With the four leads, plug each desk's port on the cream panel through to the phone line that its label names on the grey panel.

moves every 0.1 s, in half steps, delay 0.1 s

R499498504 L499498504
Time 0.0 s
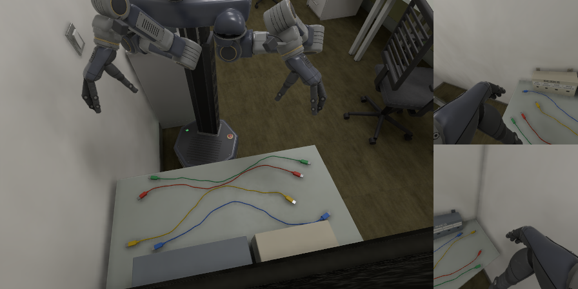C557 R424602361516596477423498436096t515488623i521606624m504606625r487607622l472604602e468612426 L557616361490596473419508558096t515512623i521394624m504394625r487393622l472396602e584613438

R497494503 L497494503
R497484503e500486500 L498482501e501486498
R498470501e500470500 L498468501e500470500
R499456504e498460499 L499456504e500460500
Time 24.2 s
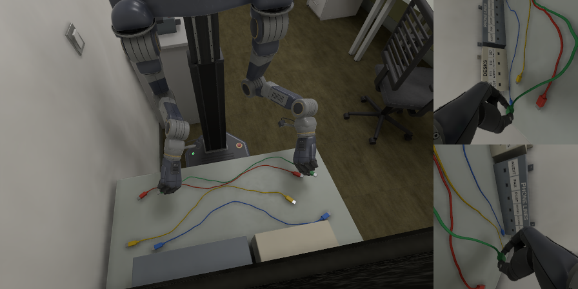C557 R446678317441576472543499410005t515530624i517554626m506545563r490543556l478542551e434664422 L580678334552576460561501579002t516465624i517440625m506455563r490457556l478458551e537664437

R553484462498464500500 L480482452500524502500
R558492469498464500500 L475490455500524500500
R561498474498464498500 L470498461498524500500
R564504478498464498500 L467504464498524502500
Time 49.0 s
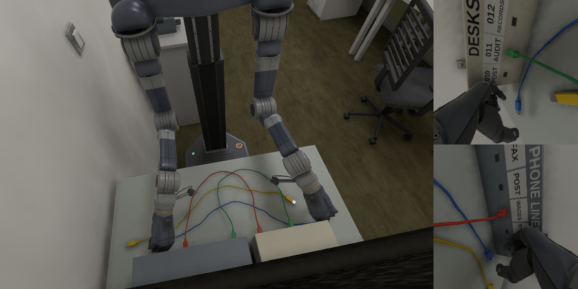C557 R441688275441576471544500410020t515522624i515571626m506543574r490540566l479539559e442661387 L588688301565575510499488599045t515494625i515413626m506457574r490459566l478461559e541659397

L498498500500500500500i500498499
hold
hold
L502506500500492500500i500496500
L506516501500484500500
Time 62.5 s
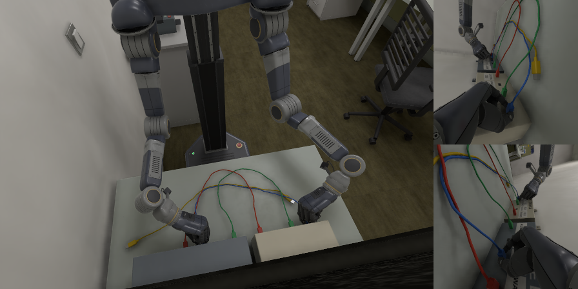C557 R479687275515577438598494517001t518536623i517560625m507545563r490543556l479542551e436655373 L572687290502575434600505508000t519462623i517439625m507455563r489457556l478458551e561650386

hold
R494500473t501528487i505471486r500501499l500500499 L512498476t500473487i505532484
R495500481t500526489i504473488 L509498483t500475489i504529487
R498500489t500524490i504475489 L504498490t500477490i504528488
R498500498t500523490i503476489 L500498498t499478491i504526489
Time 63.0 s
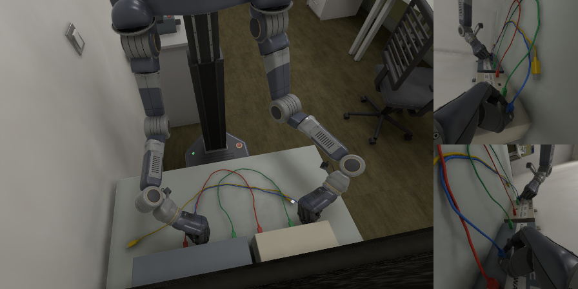C557 R479687275515576437598495517001t518536623i517560625m507545563r490543556l478542551e436656373 L572687290502575434600504508000t519462623i516439625m507455563r489457556l478458551e560650387

R499500504t500522491i503477490 L497498504t500478491
R501502504t501522491 L498498502t501479491i505524490
Rt501521491i500478490 Li504523490
R499502504t501521492 L498496500
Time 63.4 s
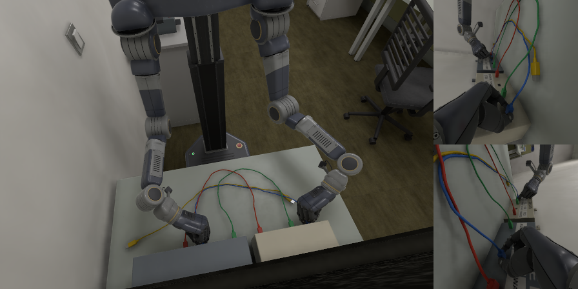C557 R479687275514576436599494516001t517536624i520560625m507545563r490543555l478542550e436657376 L572687291503575434600504509001t517464624i515440625m507455563r489457556l478458551e559652389

hold
Rt500516494i496483493 Lt499483494i496519492
Rt499506498i497493498 Lt498494498i495508497
Rt499500500i500501500 Lt498500500i499499500
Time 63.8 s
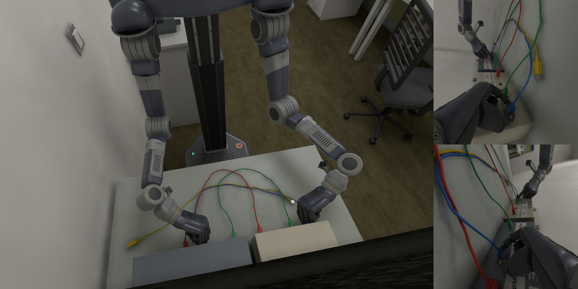C557 R479686275514575436599494515002t519535624i524559625m507545563r490543555l478542550e436657376 L572686290503574433599504510001t520464624i525441626m507455563r489457556l478458551e559652389

Rt501498500i503502500 Lt500502500i501498500
Rt501497500i502503500 Lt500503500i501497500
Ri501503500 Lt500503500i501496500
Rt500497500i499502500m500500502r500499501l500499501 Li501497500
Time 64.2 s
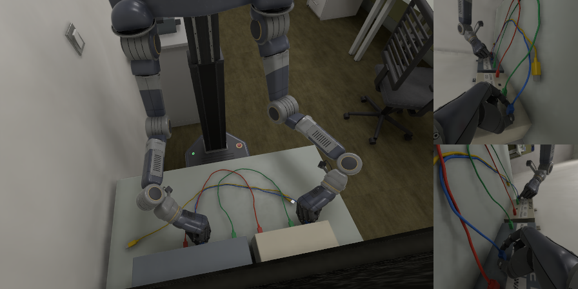C557 R479687276514576436599495516006t518533624i523562626m507545563r490543555l478542550e436657376 L572687291503574433599504510006t518467624i520438626m507455563r489457556l478458551e559653390

Rt499497500i497501500m500499505r500499502l500499503 Lt499503500i498499500m500501504r500501502l500501502
R499496504t498493500i496505500m500500506r500498506l501497504 Lt499506500i497496500m500501507r500502506l500501503
R499490506500504500500t498493500i495507500m500500506r500499504l501499505 L499496504500498500500t498508500i497494500m500501507r500501504
R498482510500508500500i496506500m500500506r500497504 L499490506500496500500i497495499m500500506r501503504l501502504
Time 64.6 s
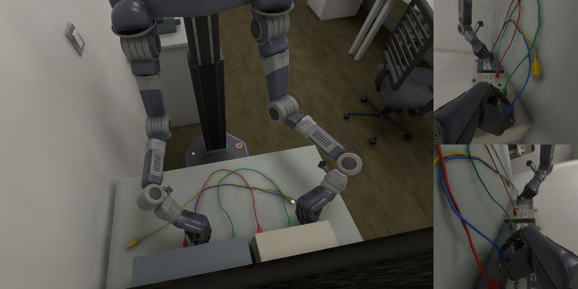C557 R479687276514576436599495516011t517528624i520565626m507544568r490542558l478540553e436657377 L571687291503574433599504509011t517471624i519434626m507456567r490458559l478459553e559653390

R495472517498512500500t499497500i497503500r500499505l500500502 L496484510498494500500m500500504r501502504e487506504
R490466523500516500500i498501500l500500502 L496478513498492500500i498499500l501501503
R480464523500524500500m500500501 L495472517500490500500m500500502r500500502
R470468519500530500500r500500501l500500502 L495470519500488500500r500499501l500500502
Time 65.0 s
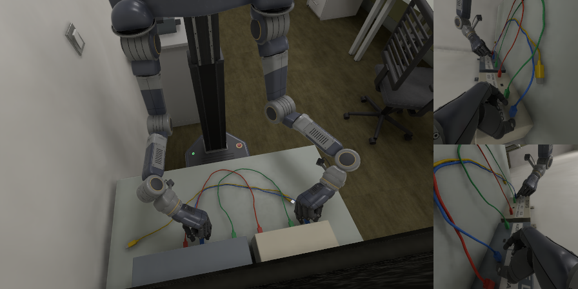C557 R478682279509576435600495507020t516523624i516571626m507544573r490540565l479539557e436659381 L571684292506574433599504514019t516477624i516429625m507457573r491461564l479461557e556654392

R457480515500532502500 L494472521500486500500r500499501
R445490511502534502500r500500501 L496478522500486500500
R438496508502536500500 L498484524500486500500
R436498506500536502500l501500501 L497488528502484500500
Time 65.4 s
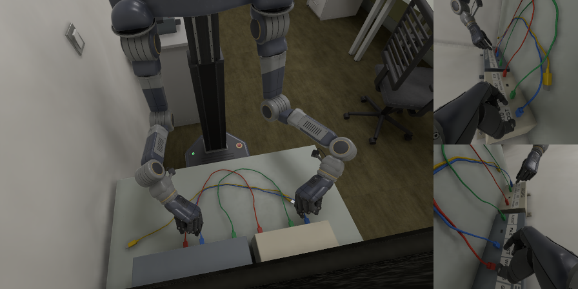C557 R468677282492576435598496483020t516522624i515571626m507544574r490540566l478539559e437662389 L571678297513574434597504524020t516477624i515428626m507457574r491460566l478461559e553657397

R436498506500536502500 L499494532502482498500
R436498506502536502500 L499498532500482498500
R436500506502536502500 L499500532500482498500
R439502502500536502500 L499500530502482498500
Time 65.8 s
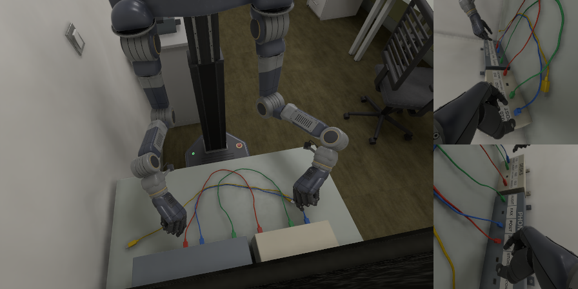C557 R454677283474576441590497457020t516522624i515571626m507544574r490540566l479539560e437663394 L571677303522575437593503536020t516477624i515428626m507457574r491460566l478461559e549661404

R443508499500536502500 L499504528502482498500
R446510493500536502500 L500510526500482500500
R447514489500536502500 L500516524500482500500
R448518485500538502500 L500520522500482498500
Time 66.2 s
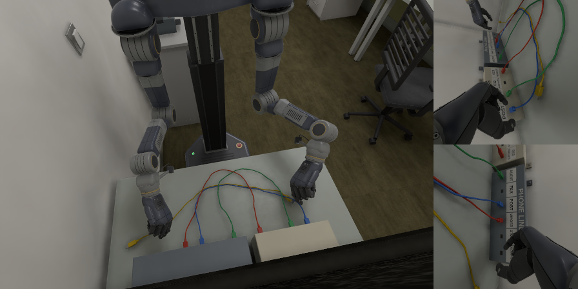C557 R442678283460576449577498436020t516522624i515571626m507544574r490540566l479539560e437664397 L571678309530575441588502547020t516477624i515428626m507457574r491460566l478461559e545663412

R450520484502538502500 L498520522500482498500
R452522484502536500500 L498522522502482500500
R450520484500536500500 L499522520502482500500
R452520486500536502500 L499522520500484498500
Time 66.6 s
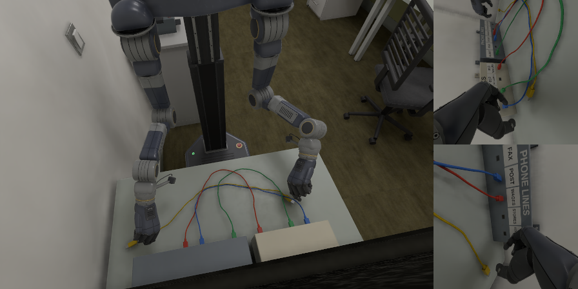C557 R430683280446576463556499417020t516522624i515571626m507544574r490540566l479539560e438663393 L571682314538575446581501559020t516477624i515428626m507457574r491460566l478461559e542664420

R458516487500532502500 L499520518500484498500
R463514490500526502500 L499516516500486500500
R473510491500518500500 L500512512500490500500
R483506495500512500500 L499508508
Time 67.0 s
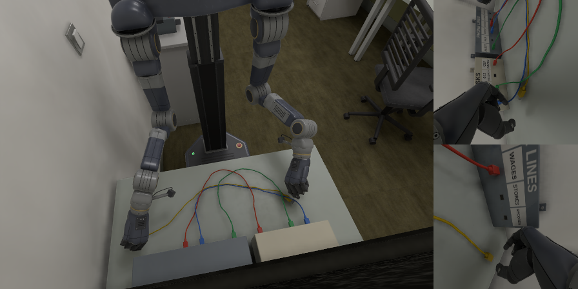C557 R418687277438575479531500405020t516522624i515571626m507544574r490540566l479539560e439662388 L572687318546575453572500570020t516477624i515428626m507457574r491460566l478461559e540665427

L499502504500498500500
R498500502
hold
hold
R499502504500496500500 L502506502
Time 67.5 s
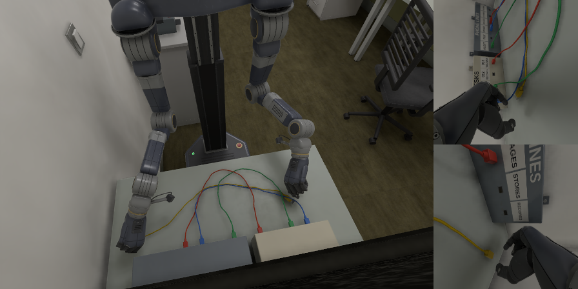C557 R416688276437576483526500403020t516522624i515571626m507544574r490540566l479539560e439661386 L572689319547575454570500571020t516477624i515428626m507457574r491460566l478461559e540665428

R499506504500492500500 L504514503500504500500
R499510504500488500500 L504524503500506500500
R499510504500482500500 L502528500498506500500
R499512504500480500500 L493522493498506500500
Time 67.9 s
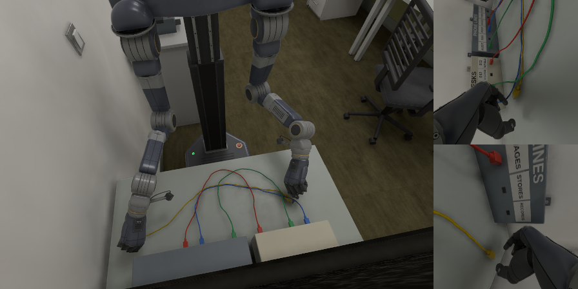C557 R416690277438575479531500405020t516522624i515571626m507544574r490540566l479539560e439662388 L572692319546575453572500570020t516477624i515428626m507457574r491460566l478461559e540665428

R497514504500480500500 L482512485
R499514504500482500500 L473504479
R499514504500486500500t499503500i499496500 L469502479
R499514504500492500500t499504500 L470504487
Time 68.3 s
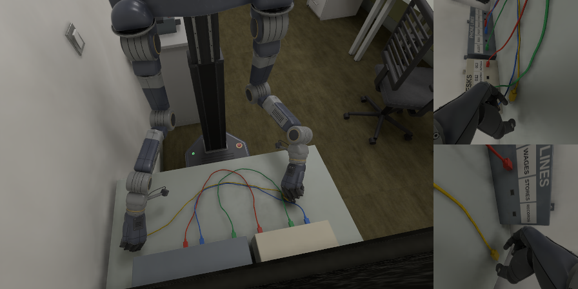C557 R416693277441575471545500411020t516522624i515571626m507544574r490540566l479539560e437662391 L569695316545575451574500568020t516477624i515429626m507457574r491460566l478461559e540665427

R497514504t500501500i500499499 L472506499
R500512502t500504500i501494499r500500499l500500499 L478510509
R500512502t500501500i500499500r499500500l499500500 L484510513t500497500i500504500
R502510502t500504499i500496499r500500499l500500499 L488506512i500505499m500500499
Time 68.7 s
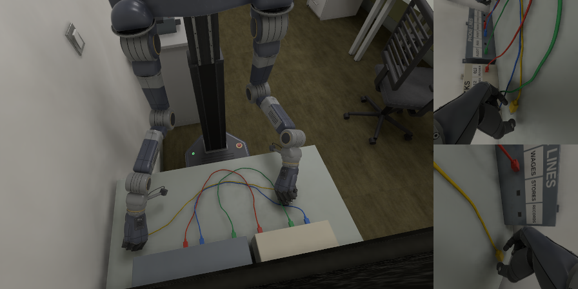C557 R416696277442575469548500412016t515525624i515568625m507544574r490540566l479539560e437663391 L563697314545575451573500568020t516477624i515429626m507457574r491460566l478461559e540665428

R502506502t500499500i500501500r500501500l500500501 L492502511i500503500m499500500
Rt500499501r500501500 Lt499497499i500504499
Rt500499501 L499500504t500491498i501509498m500500497r499500498l501499498
R500500502t500503501i500498501 Lt499500500i500501500m500499500r499500500l501500500
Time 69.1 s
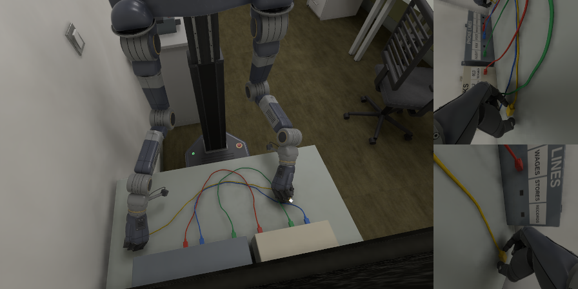C557 R416698277442575469548500412013t515527624i515566625m507544574r490541566l479539560e437663392 L561698316545575451573500568014t515474624i515433625m506457574r491460566l478461559e540665431

Rt500506500r500499500 Lt500497500i500503500m500500499r500500499l501500500
Rt500506500i500496500 Lt500500501i500500501m500500502r500500501l500500501
R498500502500498500500t500506500i500494500 Li500502501r500500501l500500501
Rt500505500i500493500 Lt500498501i500502501
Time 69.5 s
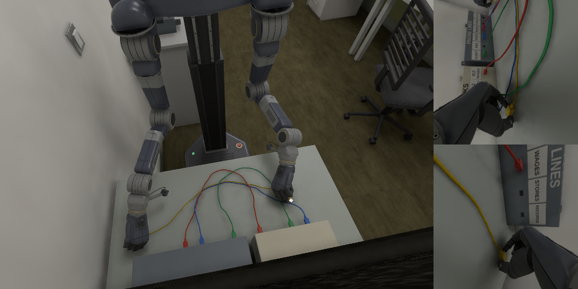C557 R416698277442575468548500412007t515532625i515564626m507544574r490540566l479539560e437663392 L561698316545575451574500568008t515470623i516438625m506457573r490460565l479461559e540665431

R500500502t501506500i501494500 Lt500497500i500504500
Rt501505498i501494498l500500499 Lt500496500i500506500
Rt501511496i502488496m500500498r500501498l500500498 Lt500498500i500504500
Rt502517493i503482493m500500497r500500497l501500497 Lt500493499i501507498m500500499r500500499l500500499
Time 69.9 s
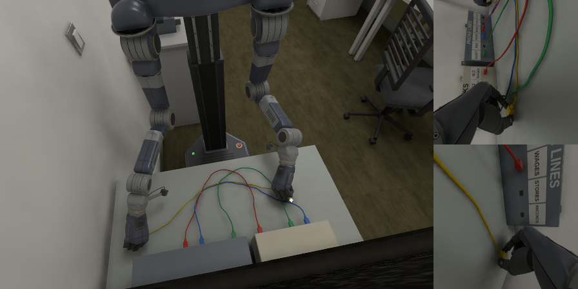C557 R416698277443575468549500413003t515535625i515561626m507544574r490540566l478539560e436663392 L561698316545575451574500568005t515468624i516440626m506457574r490460566l479461559e540665431

Ri503482493m500500497r500500497 Lt501485496i503514495m500500497r500500497l500500498
Rt501517494i503481493m500500497r500500497l501501497 Lt501480494i503519493l501500497
Rm500500497r500500497 Lm500500497r500500497
Rm500500497r500500497l500500498 Lm500500497r500500497l501499497
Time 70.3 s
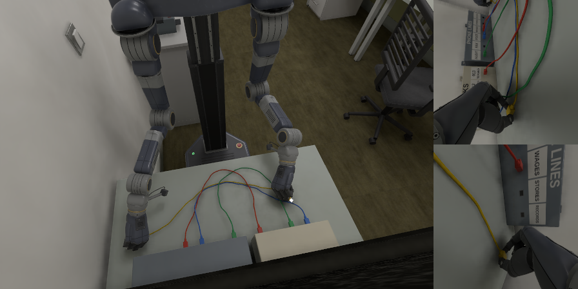C557 R416698277443575468549500413001t515536624i515560626m507544571r490540563l479539557e436663392 L561698316545575451573500568003t515467625i516442626m506457572r490460564l479461558e540665431

Rt502518494m500500497r500500497l500500498 Li503519492m500500497r500500497
Lt502481493m500500497r500500497l500500498
Rm500500497r500501497l500501498 Lm500500497r500499497l500500498
R500492502 L500494502
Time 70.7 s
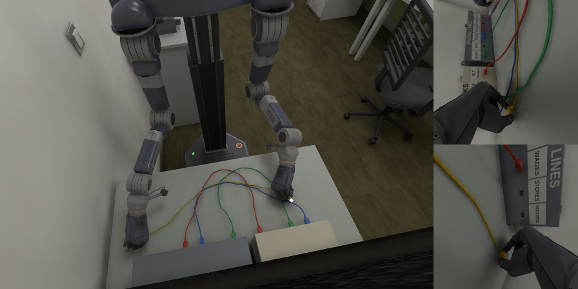C557 R416698277443575468549500413001t515536624i515560626m507544567r490540559l479540554e436663392 L561698316545575451574500568002t514467625i516442626m506456569r490460560l479460555e540665431

R500484502m500500497l500501498 L499488504m500500497r500499498l500499498
R502470502498496500500t502515495i503484494m500501498r499501499 L501478506
R503462505498492500500t501510497i502489496m500501498 L501470508
R505460507500484498500t501508498i502490497r500502499 L500462510m500499498r500499499l500499499
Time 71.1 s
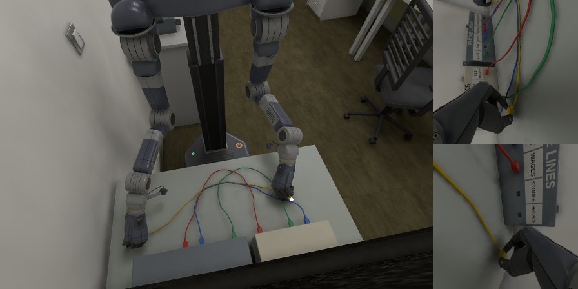C557 R416695277443575467550500413002t515536624i515560626m507545564r490541557l478541552e436663392 L561696317545575451574500568002t515467624i516442626m506456565r490459557l478460552e540665431

R509460510500476498500 L499458508500502500500
R512462512500470500500m500500501r500501500 L494460501500506500500
R512468514500466500500i501491497 L487462494500512500500r499499499
R512472512498464498500 L479466482500516502500
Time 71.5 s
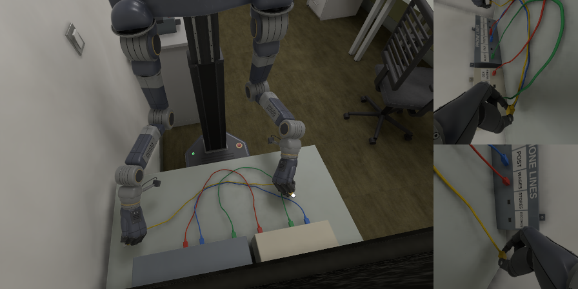C557 R418687279450576458564500423003t515535625i516560626m507545563r490543556l478541551e435663393 L560687318544575450575500566003t515466624i516442626m506455563r490458557l478459551e540665430

R514476511498462498500 L472470473500520502500
R519480509500462498500 L469476468500524502500
R519486507500464498500 L467482468498526502500
R521492506500464498500 L469490466498524502500
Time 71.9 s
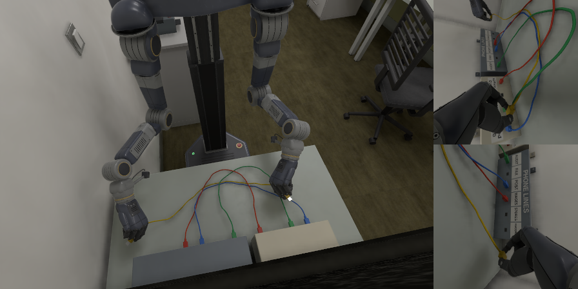C557 R421682280462576447581498441003t515535625i516560626m507545563r490543556l478541551e433663392 L555681313536575445583501556003t514467624i516442626m506455563r490458556l478459551e541665422

R524496504500464498500 L471496467500524502500
R524496500498464498500t502510497 L473500467500526502500
R526500500498464498500 L473502467498526502500
R526500500500464498500 L477504468498522502500
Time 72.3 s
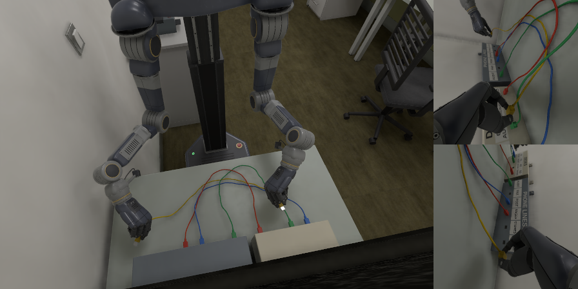C557 R428680280482576438595497469003t515535625i516560626m507545563r490543556l478541551e430661388 L547680304523575438593502537003t514467624i516443626m506455563r490458556l478459551e544663413

R524500500500464498500 L481506470500518502500
R523502498500466498500 L486510475500516502500
R519506495500470498500 L493514479498512502500
R514512490500474498500 L499516482498508502500
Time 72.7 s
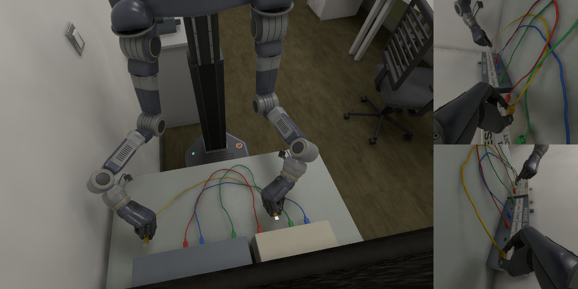C557 R434681279500576435600496495003t515535625i516560626m507545564r490543556l478541551e427659382 L542682297512575435597504523003t514467624i516443626m506455563r490458556l478459551e546661405

R511518486500480500500 L502518486
R507522485500486500500 L504518488500502500500
R504520487498490500500 L504516490500504500500
R502514490498492500500 L503510494
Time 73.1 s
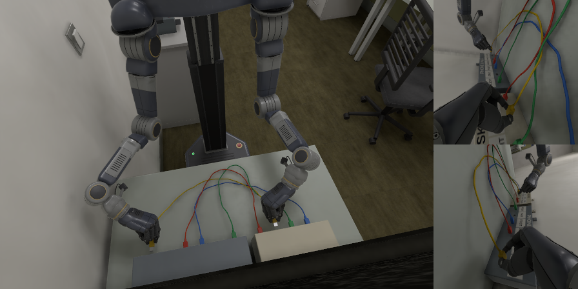C557 R437685276511576436599495511003t515535625i516560626m507545564r490543556l478541551e425655375 L542686293509575434598505519003t514467624i516443626m506455563r490458556l478459551e547660401

R501508494 L503504496
R500504498
R500500500500500500500
hold
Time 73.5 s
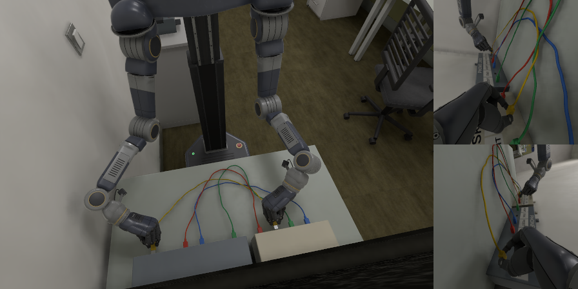C557 R437688274514576436599495515003t515535625i516560626m507545564r490543556l478541551e424654373 L543688292508575434598505517003t514467624i516443626m506455563r490458556l478459551e547659400

hold
R500496500 L498498500498496500500
R500494498 L499496496496494499500
R503494496 L501496494496492499500
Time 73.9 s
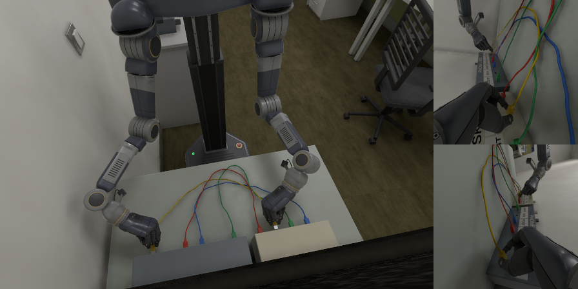C557 R437687274514576436599495515003t515535625i516560626m507545564r490543556l478541551e424654372 L542687291509574434598505519003t514467624i516443626m506455563r490458556l478459551e547660400

R503496494 L501496492498494500500
R503498494 L501498492498496500500
R501498494 L501498492
R501498494 L503498492
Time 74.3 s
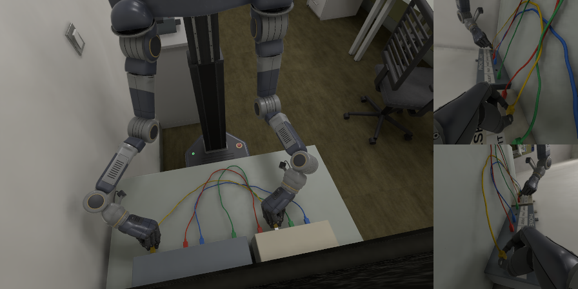C557 R437687272514576436599495515003t515535625i516560626m507545564r490543556l478541551e424653371 L543687289512573433597505523003t514467624i516443626m506455563r490458556l478459551e546660400

R501498494 L503498492
Ri501490497 Lt503481494
Rt500511496i502488496
Rt500513496i502486496m499500499 L502498498
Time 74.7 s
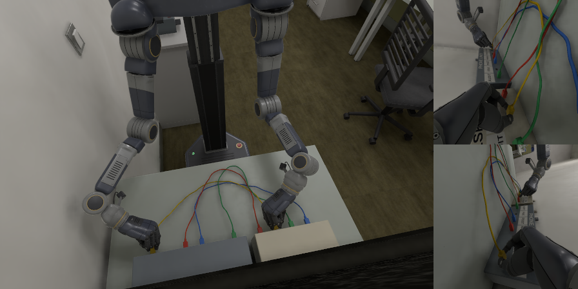C557 R437687272514576436599495515003t516535625i516560626m507545564r490543556l478541551e423652370 L543687288512573433597505523003t514467624i516442626m506455563r490458556l478459551e547659399

Rt500515495i502485495
Rt500517494i502482493 L502498498
R501498494t501518494i503482493 L503498496
R500498490r500500499 L505498493498500498500
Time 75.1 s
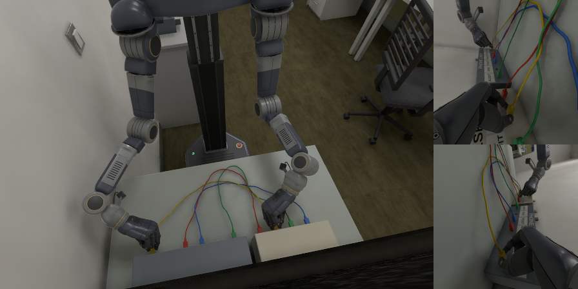C557 R437687272514576436599495515002t516535624i516560626m506545563r490543556l478541551e423652370 L543687288512573433597505523003t515467625i516443626m506455563r490458556l478459551e547659399

R500498486t501518494 L506498491496500497500
R500498486 L506500489
R500498488500500502500
hold
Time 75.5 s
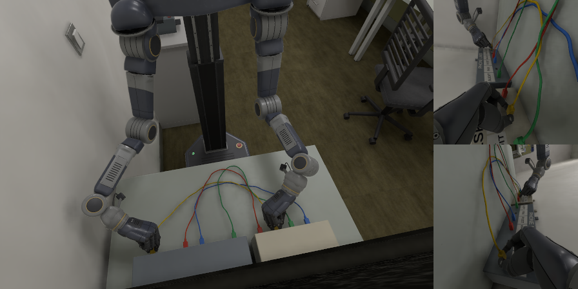C557 R437687270514576437599495515002t516535624i516560626m506545563r490543556l478541551e423651368 L543687287513572432597504522003t515467625i516443626m506455563r490458556l478459551e547659398

R499498492
hold
Rt500521492i503478491 L507498495t502477491i504522491
R498498486t502531486i506469485m500500501 L508498491t503467485i506531484
R499498482t502533484i506468483 L511498486t504465484i507533483
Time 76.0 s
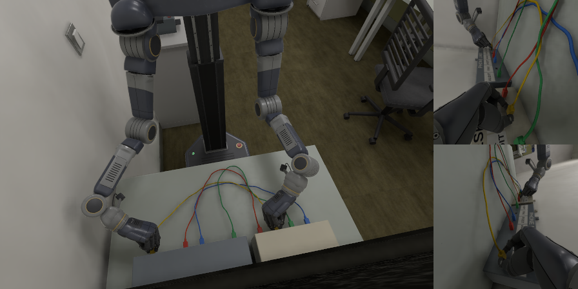C557 R437687270514577437599495516002t516536624i516559625m506545563r490543556l478541551e423651368 L543687287512572432597504522003t516466624i516442626m506455563r490458556l478459551e547659398

R498496475i507467483 L511500482i506534482
R497496471m500500499 L512500478r500499500
R497498467 L515500472
R498498465 L517500470
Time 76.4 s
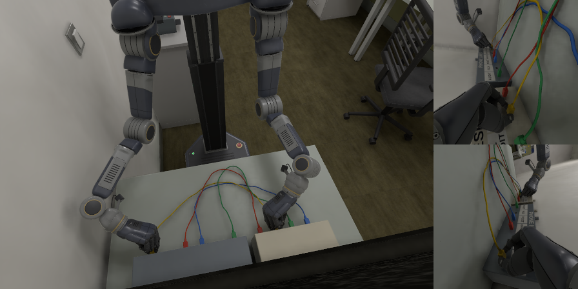C557 R437687269514577438599495516001t517537624i516560626m506545563r490543556l478541551e423649366 L543687286512573432598504522002t516465624i516442626m506455563r490457556l478459551e547658396

R497498469 L517500472
hold
hold
R497498481t501529487i505469485 L511500484t502469486i505532484
